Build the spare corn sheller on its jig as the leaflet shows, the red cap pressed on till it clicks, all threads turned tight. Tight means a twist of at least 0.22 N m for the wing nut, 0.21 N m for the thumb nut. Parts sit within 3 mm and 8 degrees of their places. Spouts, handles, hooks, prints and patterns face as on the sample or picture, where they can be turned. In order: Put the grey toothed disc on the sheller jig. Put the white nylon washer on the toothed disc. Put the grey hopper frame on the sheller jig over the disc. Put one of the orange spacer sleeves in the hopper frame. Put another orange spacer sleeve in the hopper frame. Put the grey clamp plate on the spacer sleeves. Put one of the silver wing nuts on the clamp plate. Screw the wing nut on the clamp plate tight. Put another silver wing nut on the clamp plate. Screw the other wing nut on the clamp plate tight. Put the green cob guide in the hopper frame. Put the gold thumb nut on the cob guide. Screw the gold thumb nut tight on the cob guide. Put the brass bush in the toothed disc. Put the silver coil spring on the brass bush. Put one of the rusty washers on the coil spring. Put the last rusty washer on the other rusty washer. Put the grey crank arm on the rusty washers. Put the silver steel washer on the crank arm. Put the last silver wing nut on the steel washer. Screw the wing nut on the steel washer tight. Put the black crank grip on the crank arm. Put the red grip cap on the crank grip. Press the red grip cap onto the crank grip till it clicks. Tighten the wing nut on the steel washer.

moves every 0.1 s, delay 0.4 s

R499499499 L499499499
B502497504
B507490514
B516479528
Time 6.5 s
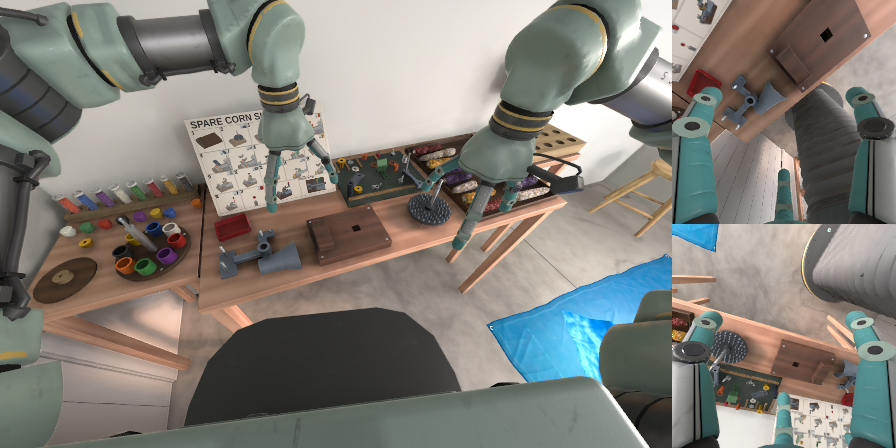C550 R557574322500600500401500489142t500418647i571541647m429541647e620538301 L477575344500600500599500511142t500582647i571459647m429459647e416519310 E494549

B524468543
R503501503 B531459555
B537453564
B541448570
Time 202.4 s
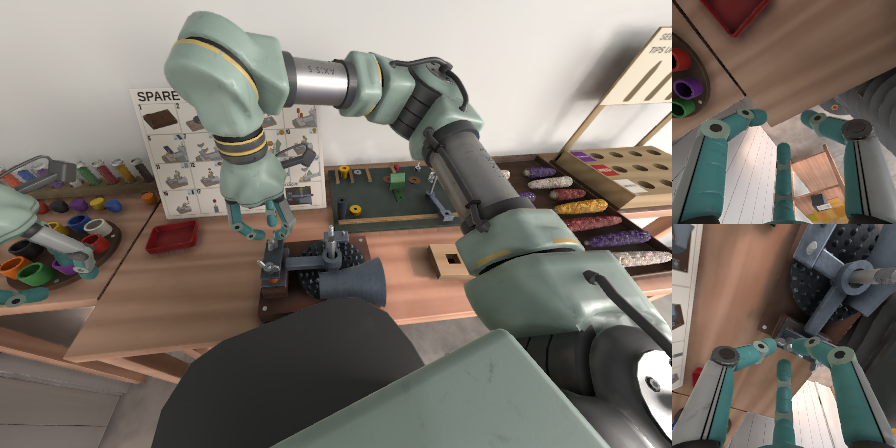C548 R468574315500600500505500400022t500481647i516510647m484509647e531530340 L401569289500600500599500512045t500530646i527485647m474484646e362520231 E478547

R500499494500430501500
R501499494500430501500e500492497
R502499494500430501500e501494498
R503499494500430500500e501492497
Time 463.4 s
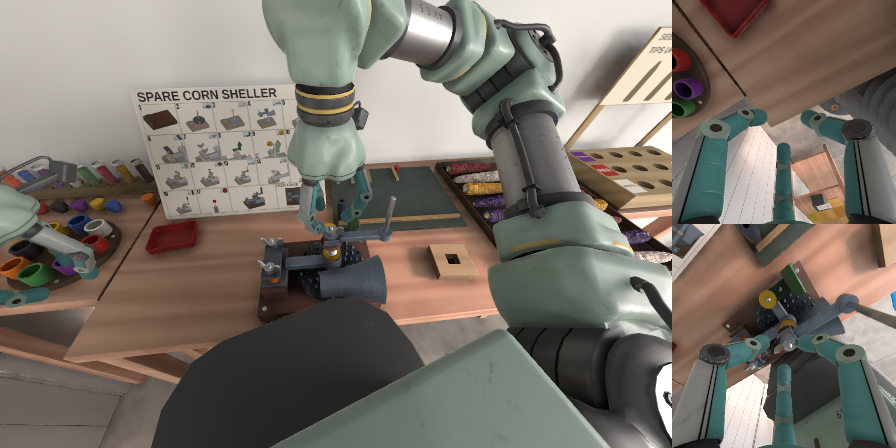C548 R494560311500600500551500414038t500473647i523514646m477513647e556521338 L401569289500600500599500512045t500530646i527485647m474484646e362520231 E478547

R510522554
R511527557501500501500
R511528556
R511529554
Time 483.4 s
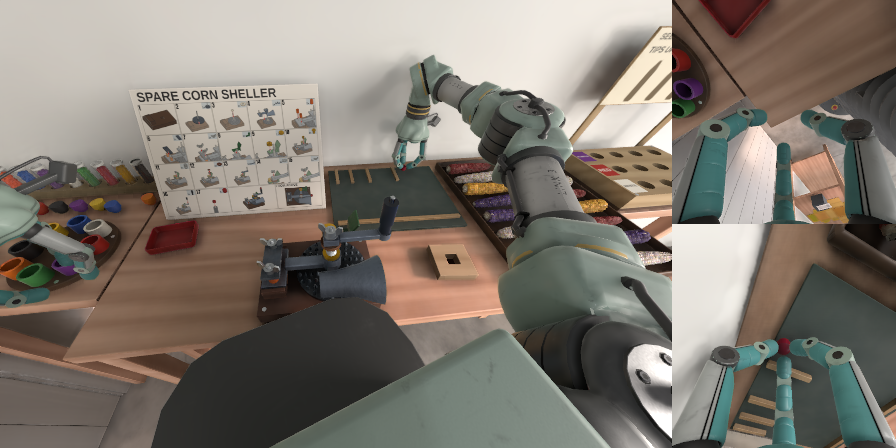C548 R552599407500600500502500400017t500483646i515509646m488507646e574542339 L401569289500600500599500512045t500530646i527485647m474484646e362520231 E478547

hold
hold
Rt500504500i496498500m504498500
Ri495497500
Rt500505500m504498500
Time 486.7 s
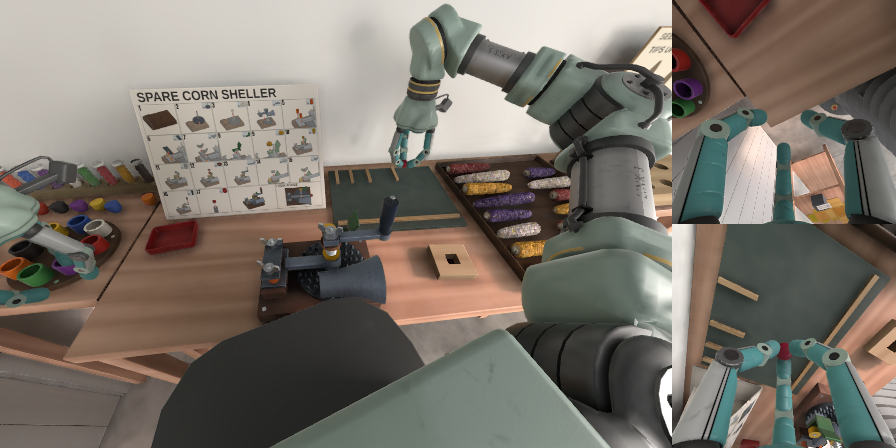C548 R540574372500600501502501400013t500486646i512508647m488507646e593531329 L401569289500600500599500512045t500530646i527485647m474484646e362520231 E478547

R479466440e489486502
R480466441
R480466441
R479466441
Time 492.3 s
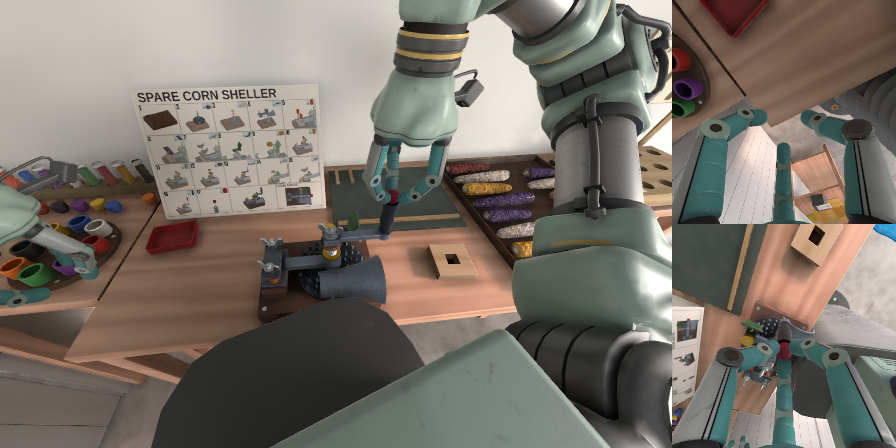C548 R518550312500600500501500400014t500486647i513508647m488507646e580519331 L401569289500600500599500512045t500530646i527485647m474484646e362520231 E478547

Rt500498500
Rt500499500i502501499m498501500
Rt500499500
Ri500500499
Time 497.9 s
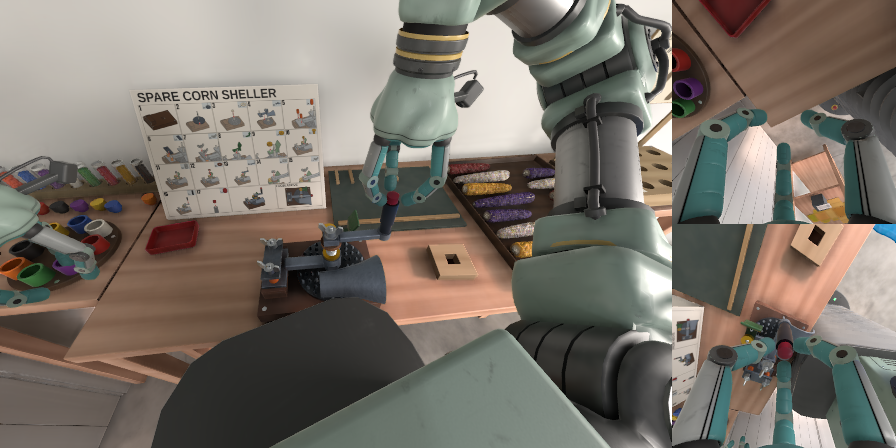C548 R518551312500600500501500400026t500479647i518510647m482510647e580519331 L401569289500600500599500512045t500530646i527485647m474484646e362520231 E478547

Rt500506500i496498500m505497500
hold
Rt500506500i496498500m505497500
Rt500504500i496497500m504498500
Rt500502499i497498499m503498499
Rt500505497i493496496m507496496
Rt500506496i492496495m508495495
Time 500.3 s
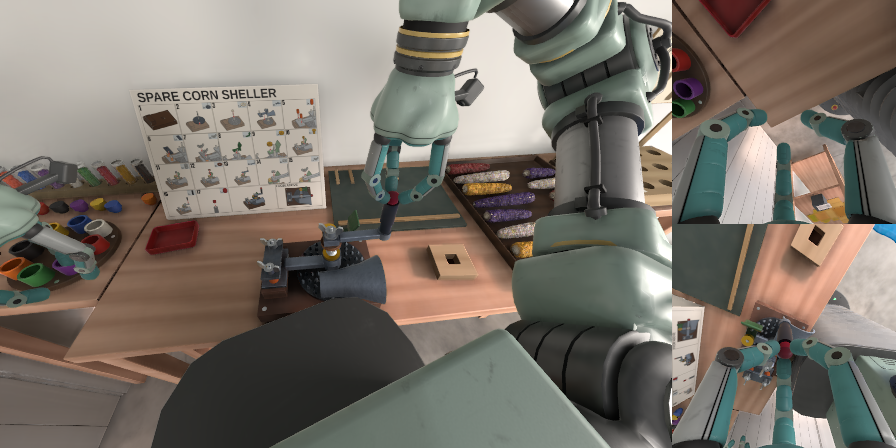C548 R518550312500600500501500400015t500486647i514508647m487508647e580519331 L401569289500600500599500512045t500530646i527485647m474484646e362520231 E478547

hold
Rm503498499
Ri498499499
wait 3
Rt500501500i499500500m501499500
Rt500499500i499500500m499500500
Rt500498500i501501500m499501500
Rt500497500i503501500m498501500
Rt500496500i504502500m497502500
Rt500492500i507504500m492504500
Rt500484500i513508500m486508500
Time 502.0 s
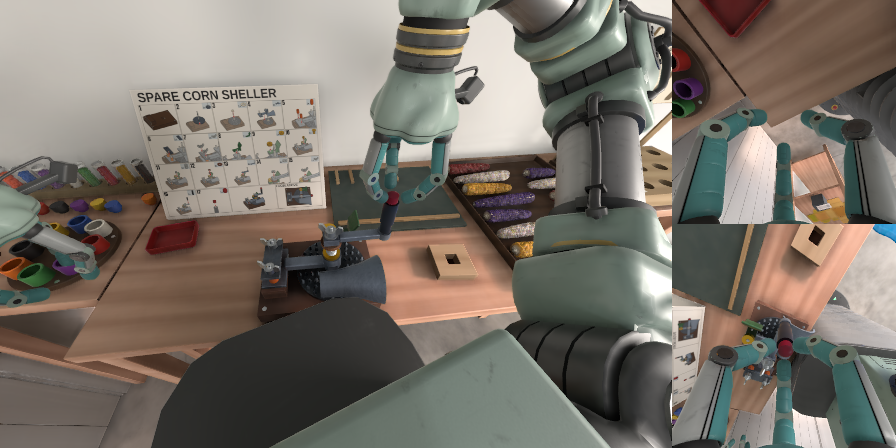C548 R518550312500600500501500400027t500479646i520511646m482510647e580518331 L401569289500600500599500512045t500530646i527485647m474484646e362520231 E478547

Rt500476500i524514500m476514500
Rt500478500i517510500m478513499
Rt500487500i513507499
Rt500493500
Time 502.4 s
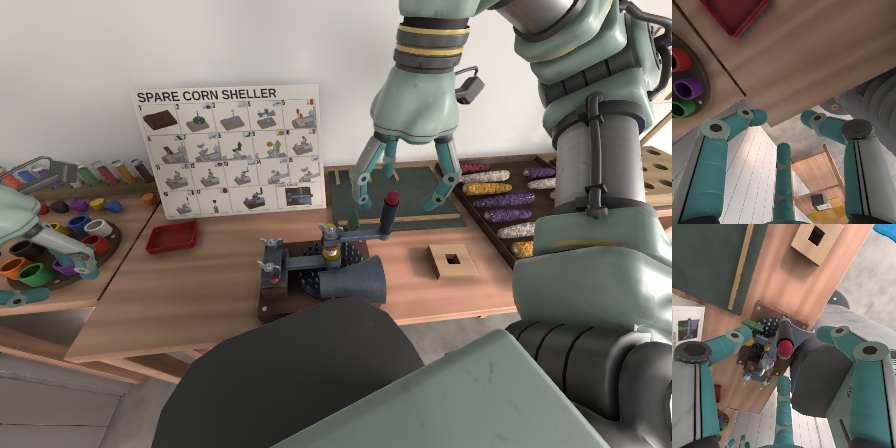C548 R518550312500600500501500400081t500451647i543525647m459523647e580518331 L401569289500600500599500512045t500530646i527485647m474484646e362520231 E478547

Rt500494499
Rt500497499
hold
hold
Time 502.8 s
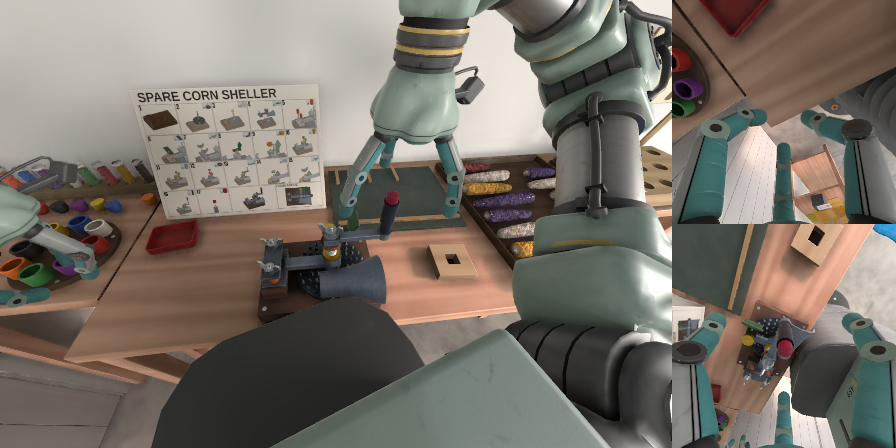C548 R518550312500600500501500400142t500421647i569540647m430540647e580518331 L401569289500600500599500512045t500530646i527485647m474484646e362520231 E478547

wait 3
R501493499
R501483499
R505475498
R513474496
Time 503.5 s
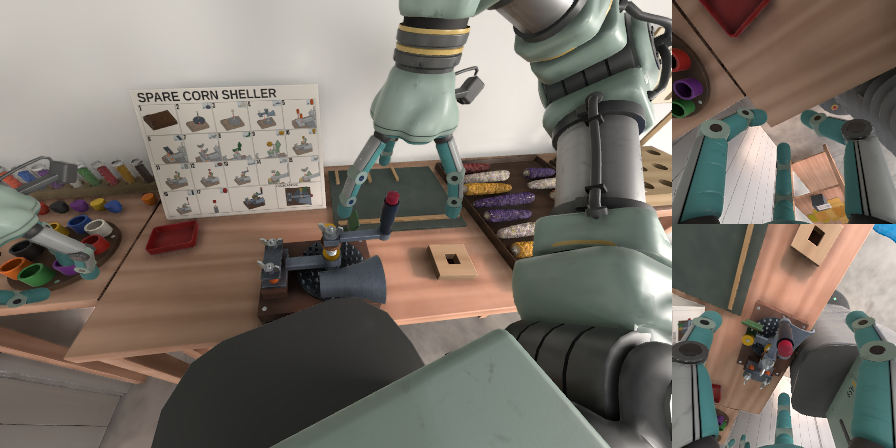C548 R518550312500600500501500400142t500418646i571541646m429541646e580518331 L401569289500600500599500512045t500530646i527485647m474484646e362520231 E478547

R527479494
R542487492e543493473
R553493491
R557496490
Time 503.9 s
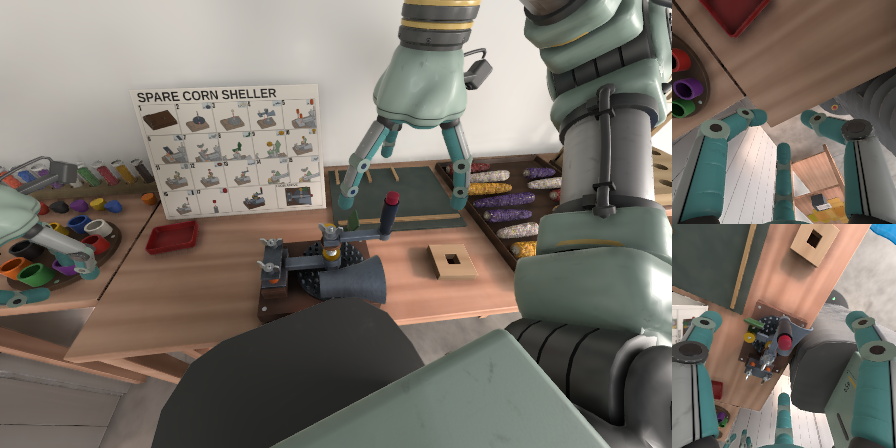C548 R519544312500600500501500400142t500418646i571541646m429541646e580515330 L401569289500600500599500512045t500530646i527485647m474484646e362520231 E478547

R552497491e549507465
R542498493e539504467
R528498495e527501474
hold
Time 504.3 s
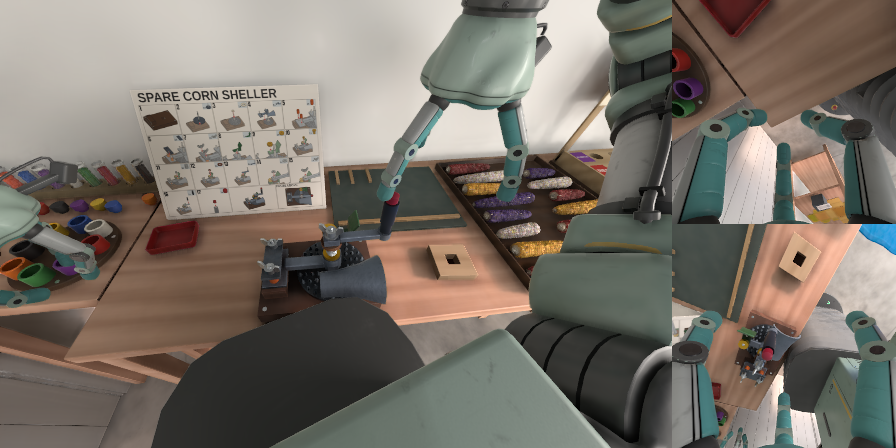C548 R532540310499600500501500400142t500418646i571541646m429541646e592513322 L401569289500600500599500512045t500530646i527485647m474484646e362520231 E478547

hold
hold
R500499499
hold
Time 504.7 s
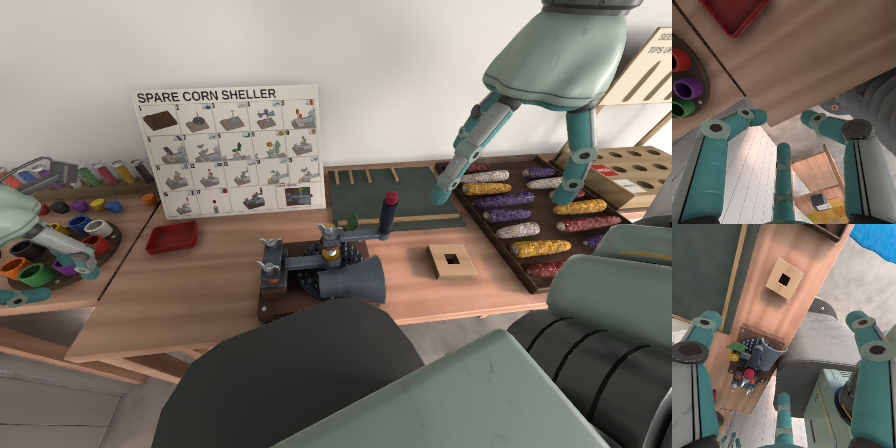C548 R545540308499600500501500400142t500418646i571541646m429541646e606515311 L401569289500600500599500512045t500530646i527485647m474484646e362520232 E478547

Rt500505500i496498500m504498500
R498499499500498500500t500513500i489494500m511494500
R494499499500496500500t500513500i489494500m510494500
R490500499500493500500t500510500i490494500m510494500
R487500499500490500500t500506500i490494500m510494500
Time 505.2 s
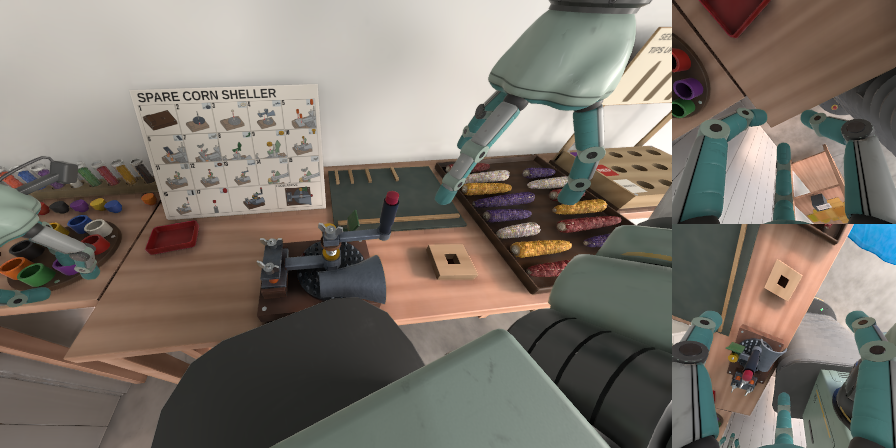C548 R546540308500600500501500400142t500418646i571541646m429541646e608514309 L401569289500600500599500512045t500530646i527485647m474484646e362520232 E478547

R484500499500488500500t500504500i490494500m510494500
R482500499500486500500t500504500i490494500m510494500
R480501500501485500500t500506500i490494500m510494500
R479501499501484500500t500508500i489494500m510494500
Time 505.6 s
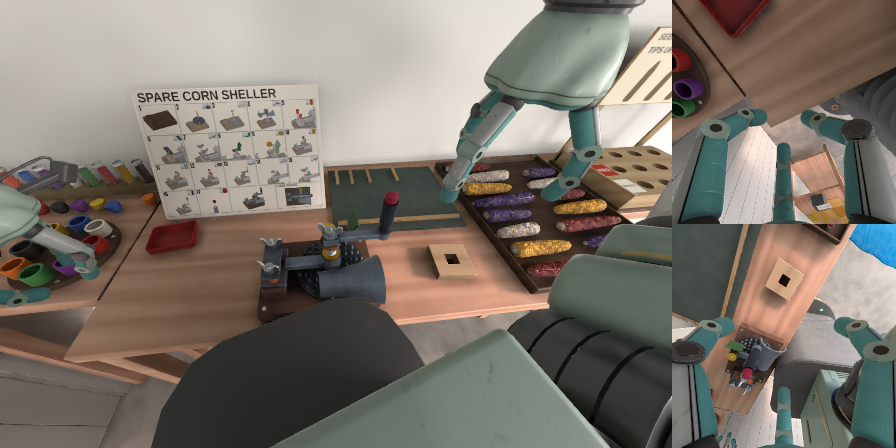C548 R545540308500600499504499400120t500432647i559534647m441534647e606514310 L401569289500600500599500512045t500530646i527485647m474484646e362520232 E478547

R479501499501484500500t500509500i490494500m510494500
R479501499500484500500t500509500i490494500m510494500
R479501500500484500500t500509500i490494500m511494500
R479500500500483500500t500508500i489494500m511494500
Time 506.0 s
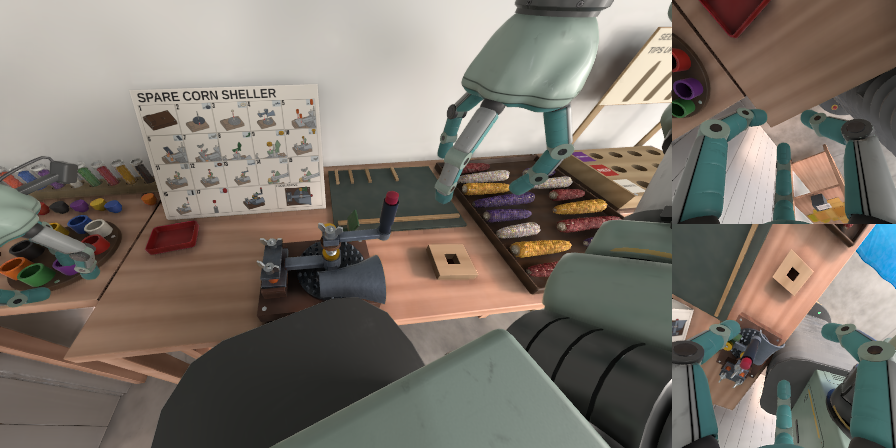C548 R539540308500600500520500402097t500439647i546527647m453527647e602512314 L401569289500600500599500512045t500530646i527485647m474484646e362520232 E478547

R479500500500483501500t500512500i489494500m511494500
R479501499500484501500t500512500i489494500m511494500
R479501499500484501500t500512500i489494500m511494500
R479501499500484500500t500512500i495497500m505497500
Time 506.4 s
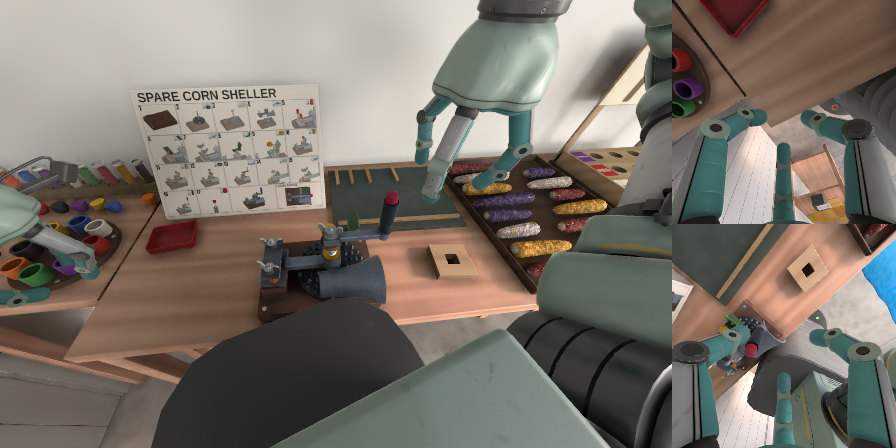C548 R533541308500600500535500406074t500449647i536520647m464521647e595510318 L401569289500600500599500512045t500530646i527485647m474484646e362520232 E478547

R479500500500484500500t500512500i495497500m505497500
R479501500500484500500t500512500
R479501500500484500500t500503499i494496498m506496498
R479501499500484500500t500509496i486492493m514492493
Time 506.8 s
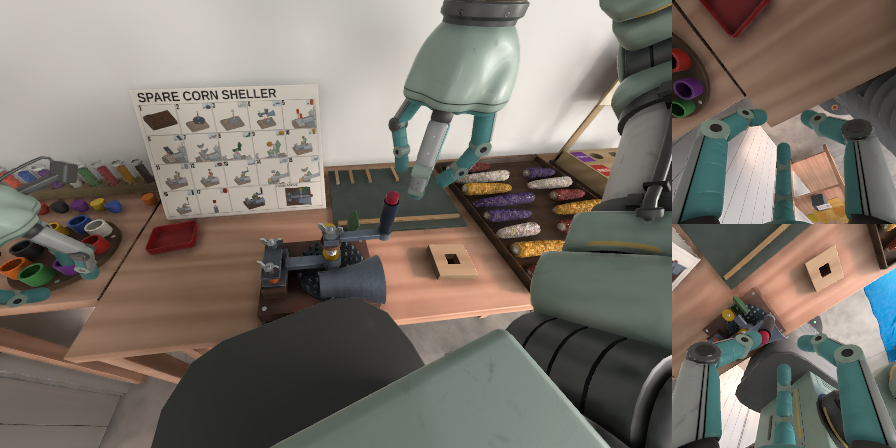C548 R525542308500600500555500416041t500465647i521512647m479512647e589508321 L401569289500600500599500512045t500530646i527485647m474484646e362520232 E478547

R479501499501484500500t500503499i498499499m502499499
R479501499500484500500t500508498i494497497m506496497
R479501500500484500500t500511496i490494494m510494494
R480501500500484501500t500498502i507504503m493504503
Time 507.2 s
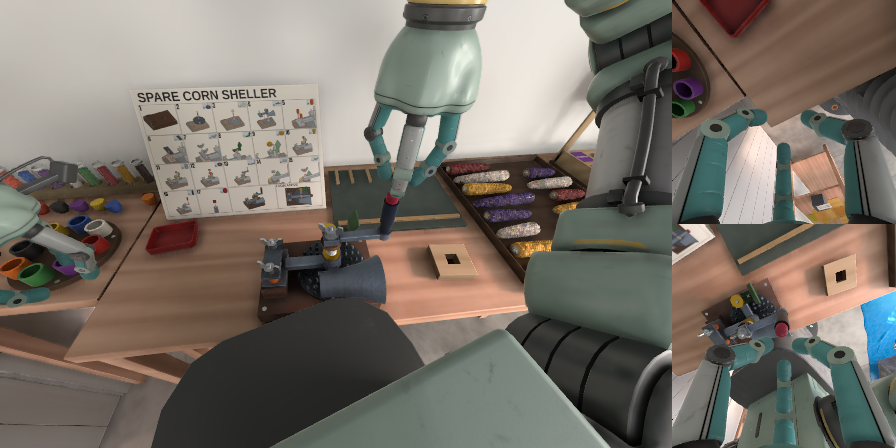C548 R517542309500600500570500428024t500478647i516509647m484509647e581506324 L401569289500600500599500512045t500530646i527485647m474484646e362520231 E478547

R480501500500484501500i510506505
R480500499501484501500
R479500500500484500500
R480501499500484500500
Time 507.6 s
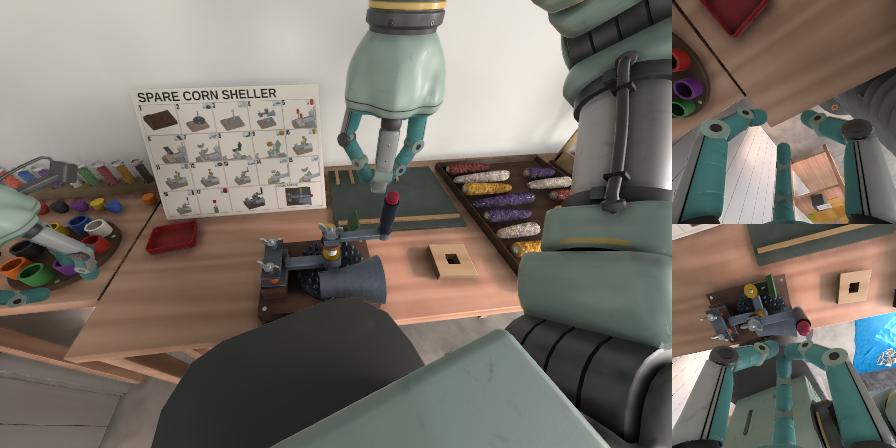C548 R510543309500600500582500443003t500487643i507504642m493503642e574505327 L401569289500600500599500512045t500530646i527485647m474484646e362520231 E478547

R480503500500484500500
R482507500501485501500
R485512500501487500500
R488517500500490500500
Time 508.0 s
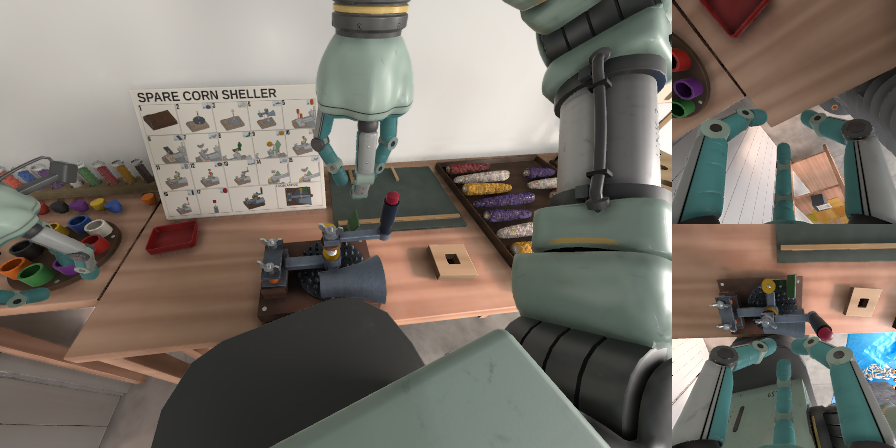C548 R503543309500600500591500459022t500481646i516509647m484509647e567504328 L401569289500600500599500512045t500530646i527485647m474484646e362520231 E478547

R491523499500492500500
R494527499500495501500
R497529499500497501500
R499527499
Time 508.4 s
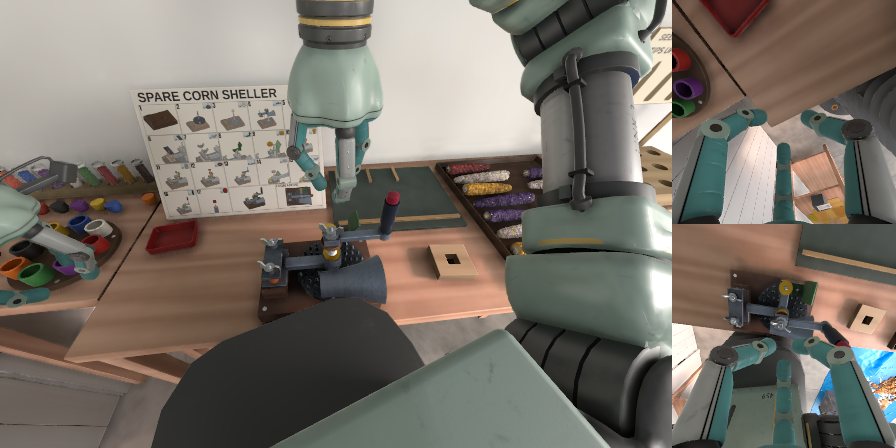C548 R496545309500600500597500476023t500481647i516509647m483509647e561504330 L401569289500600500599500512045t500530646i527485647m474484646e362520231 E478547

R500523499
R501518499
R501511499
hold
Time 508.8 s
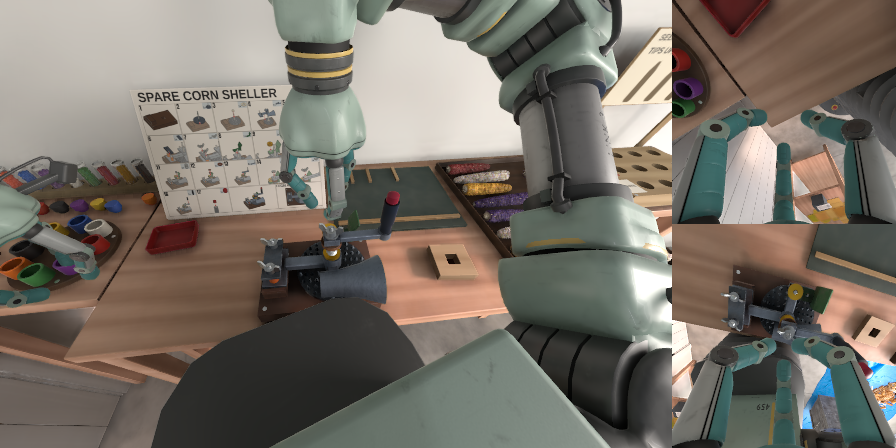C548 R493554309500600500599500483023t500481647i516509647m483509647e558509333 L401569289500600500599500512045t500530646i527485647m474484646e362520231 E478547

hold
hold
hold
hold
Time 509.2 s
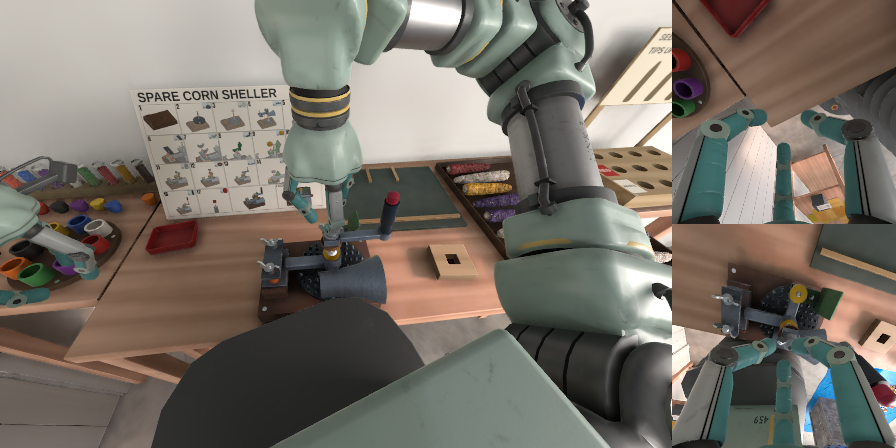C548 R493561309500600500599500483023t500481647i516509647m483509647e557514335 L401569289500600500599500512045t500530646i527485647m474484646e362520231 E478547

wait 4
R501506500500499500500
R501513501500503499500
R502514502499521499500
R503510503499543500500
R503504503500561500500
R504501503500568500500
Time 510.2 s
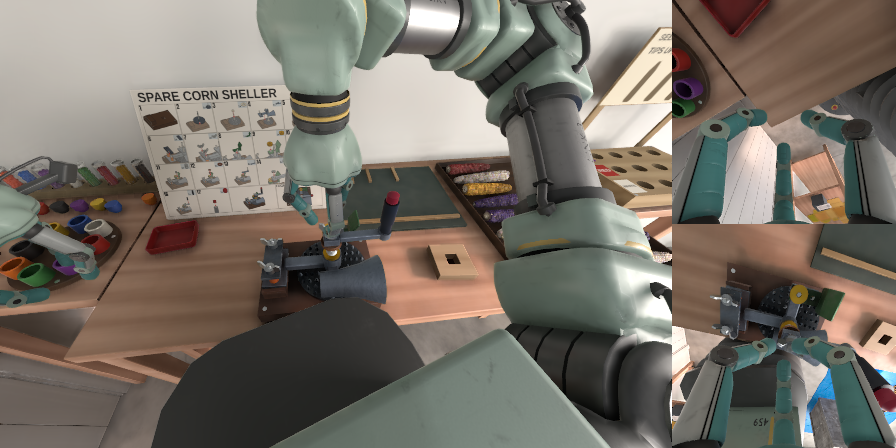C548 R493562309500600500599500484023t500481647i516509647m483509647e557514336 L401569289500600500599500512045t500530646i527485647m474484646e362520231 E478547

R505500502500569500500
R505499502500568500500
R506499501500561500500
R505499500500553500500
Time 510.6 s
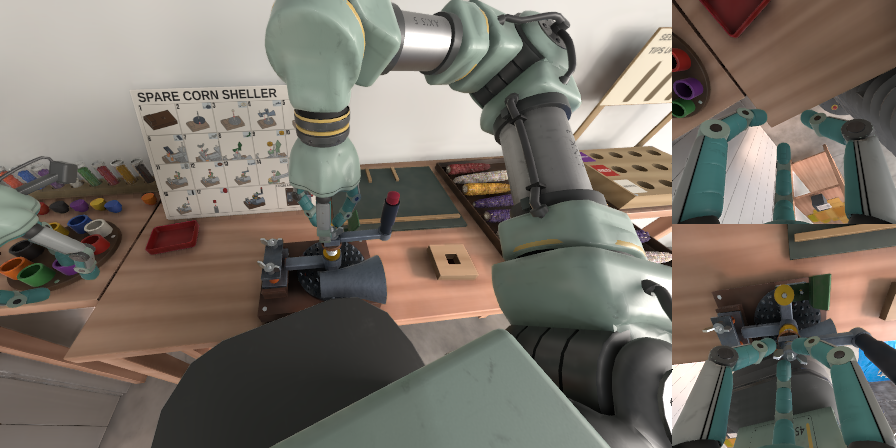C548 R494566310500600499586500448023t500481647i516509647m483509647e558518337 L401569289500600500599500512045t500530646i527485647m474484646e362520231 E478547

R504499500500540500500
R503499499501530500500m501498499
R503499499500520500500m502495499
R502499498500514500500i499505500
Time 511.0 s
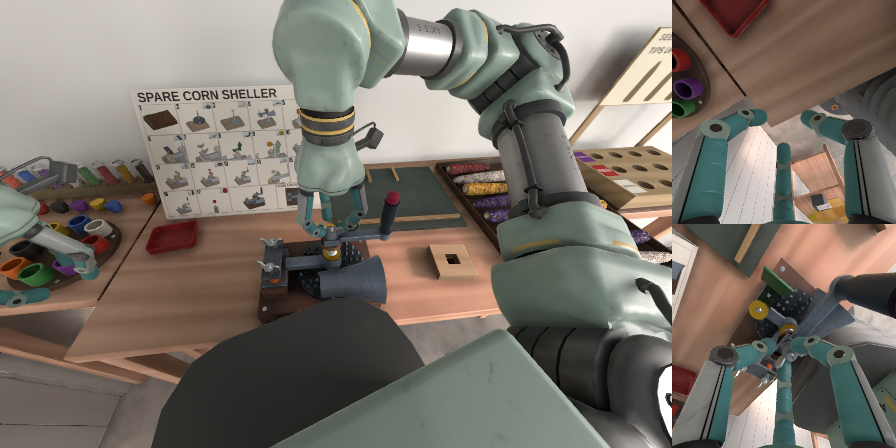C548 R495566311500600499517499401024t500481647i517508647m483511647e558521338 L401569289500600500599500512045t500530646i527485647m474484646e362520231 E478547

R502499499500509500500i498507500m503492498
R501499499500506500500i498509501m504491498
Ri498511501m504490497
Ri498512501m505489497
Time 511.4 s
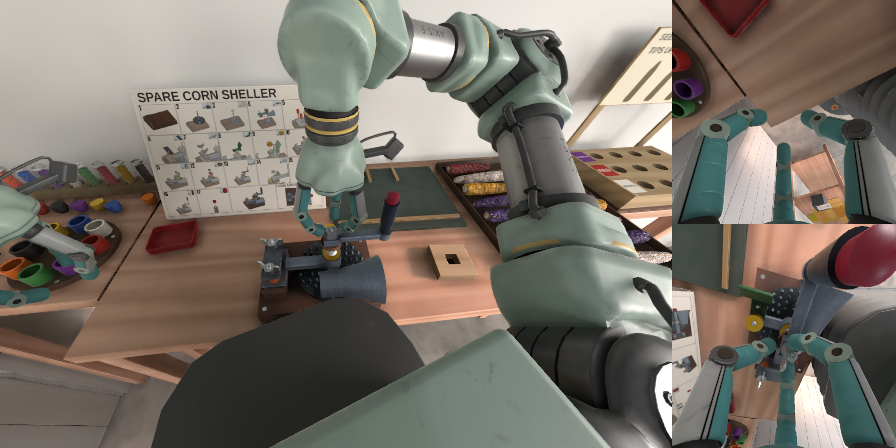C548 R496566311500600500484500401026t500481647i519503646m482516648e559522338 L401569289500600500599500512045t500530646i527485647m474484646e362520231 E478547

Ri498513502m505488497
Ri497514502m505487497
Ri497515502m506486496
Ri497516501m506485495
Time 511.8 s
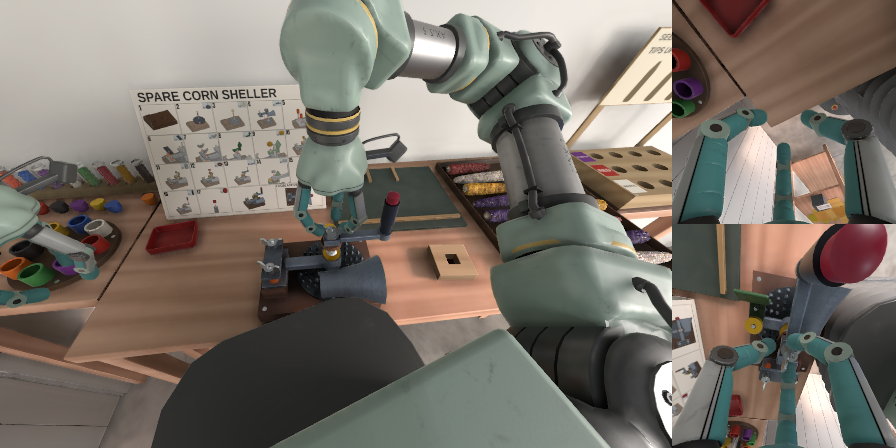C548 R496566311499600499477499403026t500481647i519502645m483517648e559523338 L401569289500600500599500512045t500530646i527485647m474484646e362520231 E478547

Ri496517501m507484495
Ri496519501m507483495
Ri496520501
Ri496521501m507482494
Ri496522501m508481494
Ri495522501m508480493
Ri495523501m509479493
Ri495524501m509478492
R501499499500499500500t500496500i498528501m505480493
R499499499501483500500t500492500i503531500m501481493
R498499499501465500500i504533500m500481493
R496498498501454499500i504533500m500480493
R497497497500453499500t500499500i504533500m499480494
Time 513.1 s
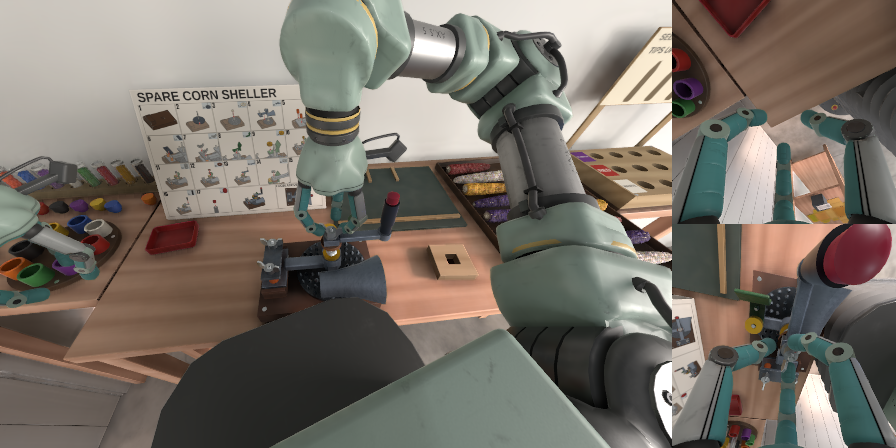C548 R496566311499600499478499403026t500480647i519503646m483517648e559523338 L401569289500600500599500512045t500530646i527485647m474484646e362520231 E478547

R497493496500462500500i506531500m498482494
R499489496500471500500
R499484497500481501500i503519499m499488496
R500482499500487500500i500487501m501497499
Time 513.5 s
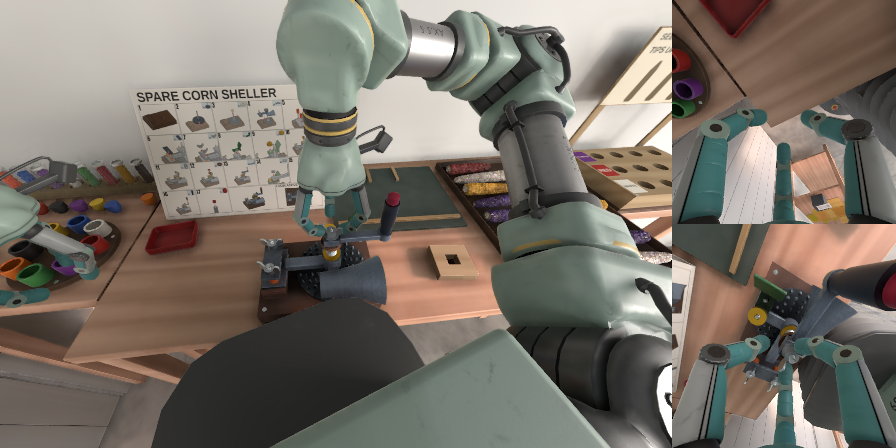C548 R495566311500600500516500401033t500473647i518514645m481512645e559521338 L401569289500600500599500512045t500530646i527485647m474484646e362520231 E478547

R500486500500493500500i498478502m499510505
Ri497480501m499515506
Ri498488500m499513504
R501498499i500493500m500509502
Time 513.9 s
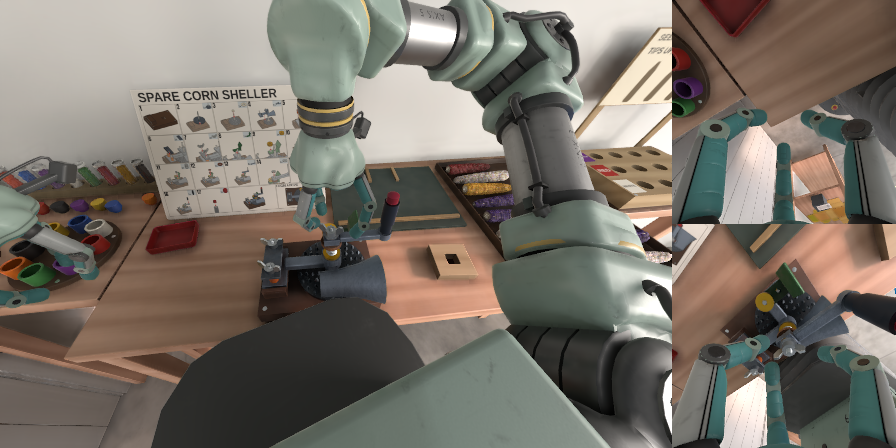C548 R494563311500600500548500412049t500473647i524540645m477495640e558518337 L401569289500600501599500512045t500530646i527485647m474484646e362520231 E478547

hold
hold
hold
R501490499t500496500i504501500m496502500
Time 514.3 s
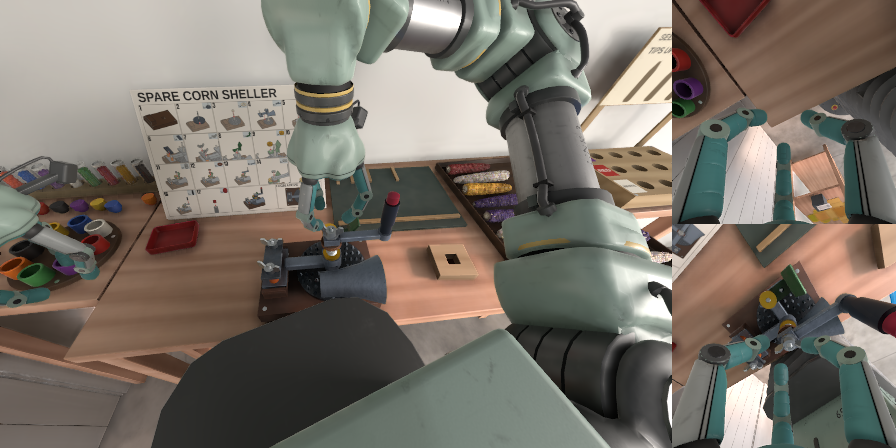C548 R494560311500600500551500414038t500473647i523518647m477509646e558515336 L401569289500600500599500512045t500530646i527485647m474484646e362520231 E478547

R501480499t500488500i511505500m489506500
R501466499t500480500i517510500m482510500
R502457499t500476500i521512500m478512500
R506452500t500475500i523514500m477513500
R510451501t500473499i524514499m476514499
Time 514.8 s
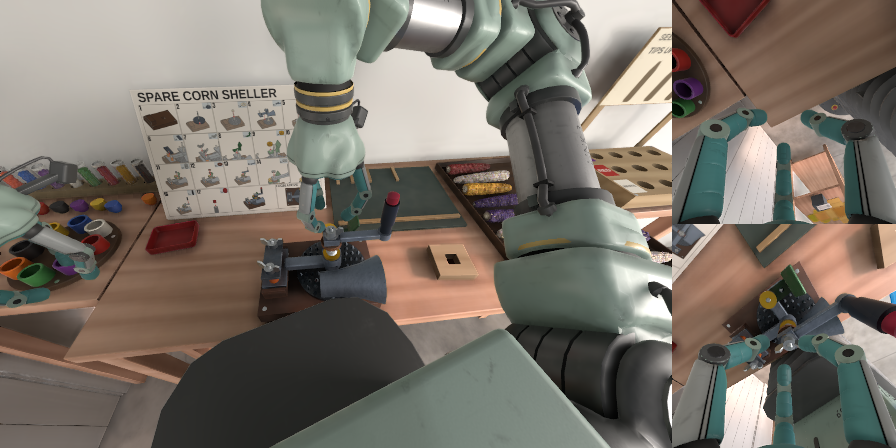C548 R494560311500600500551500414040t500472647i524514647m476514647e558515336 L401569289500600500599500512045t500530646i527485647m474484646e362520231 E478547

R516453502t500474499i524514499m477514499
R520457502t500482500m483510499
R520464502t500493500i509505499
R517473502t500498500
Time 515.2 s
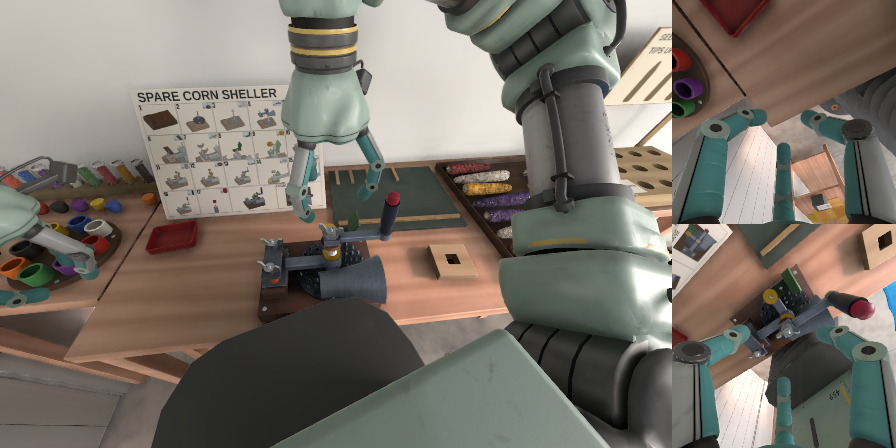C548 R495550311500600500551500414085t500448647i543525647m457525647e559507332 L401569289500600500599500512045t500530646i527485647m474484646e362520231 E478547

R510484501
R505492500
hold
hold
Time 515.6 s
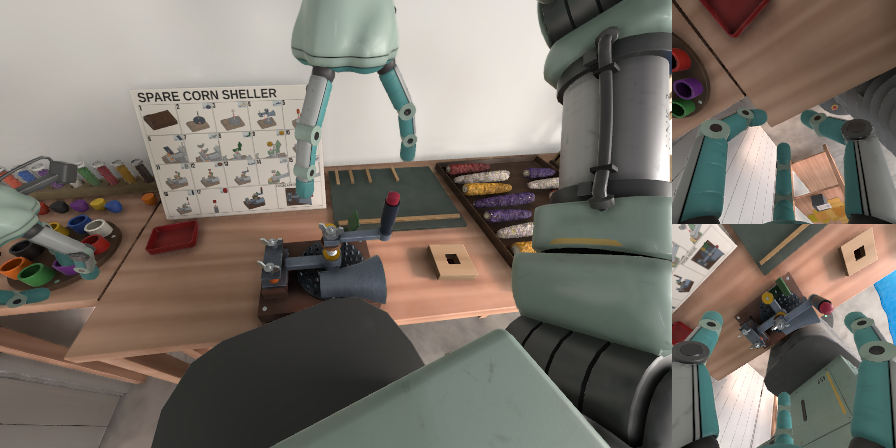C548 R500533312500600500551500414142t500418647i570541647m429541646e565498325 L401569289500600500599500512045t500530646i527485647m474484646e362520231 E478547

hold
hold
hold
hold
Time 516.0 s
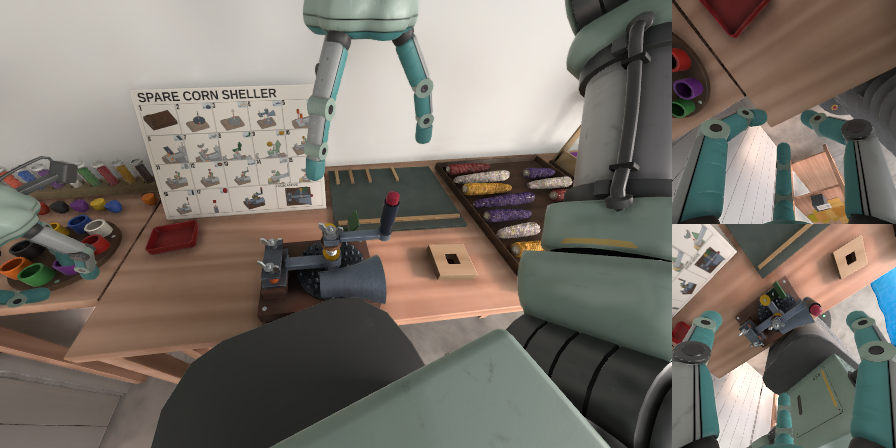C548 R502529313500600500551500414142t500418647i571541646m429541646e567496323 L401569289500600500599500512045t500530646i527485647m474484646e362520231 E478547

hold
hold
hold
hold
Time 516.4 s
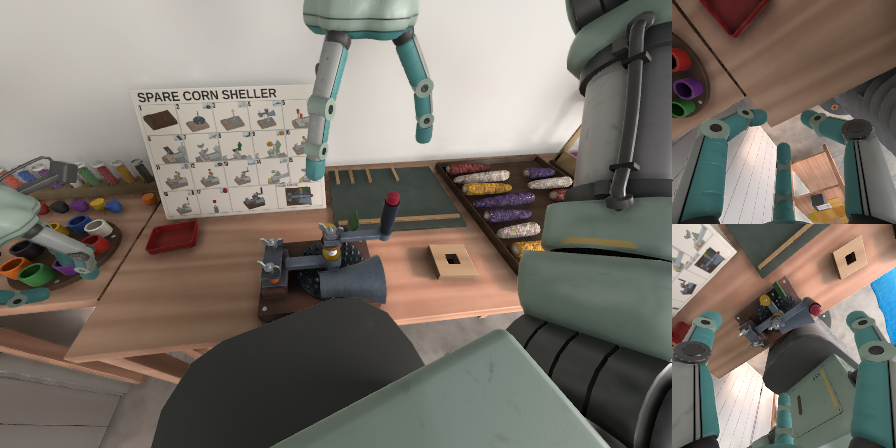C548 R502529313500600500551500414142t500418647i571541646m429541646e567496322 L401569289500600500599500512045t500530646i527485647m474484646e362520231 E478547

hold
hold
